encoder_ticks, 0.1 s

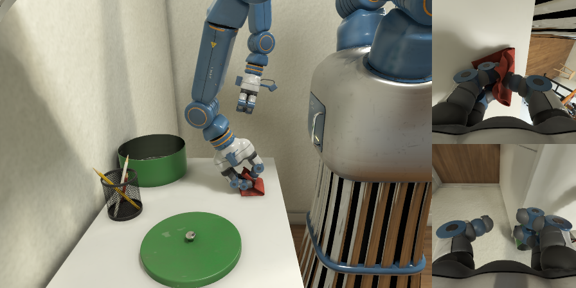R joints -13 51 -24 134 -28 -20 -66, 379 -150 136, 26 17 -95, -2 98 17, 30, tips 0 -27 108, 15 26 110, -16 26 110. L joints 3 76 -6 88 -20 49 17, 368 150 34, -52 0 -86, -86 -1 52, 0, tips 0 8 108, 16 -9 112, -16 -7 111. Torso joints 328. Camera 386 840 424, 9 -92 -39, -100 -8 -4
1901,2627,1770,3576,1732,1815,1303,30,0,-27,108,15,26,110,-16,26,110,2085,2907,1984,3048,1822,2604,2245,0,0,8,108,16,-9,112,-16,-7,111,328

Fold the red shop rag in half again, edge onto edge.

1900,2627,1770,3577,1733,1814,1303,30,0,-26,108,15,26,110,-16,25,110,2098,2902,1985,3051,1835,2598,2255,0,0,3,105,15,-6,110,-15,-4,109,328
